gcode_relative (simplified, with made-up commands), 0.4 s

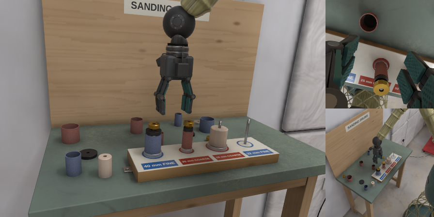R 656 -241 1000, -1 0 -100, -40 -91 0, 68. Camera 198 245 1180, 69 -67 -27, -68 -73 5

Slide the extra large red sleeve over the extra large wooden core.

G91 G1 X71.6 Y60.0 Z-11.5
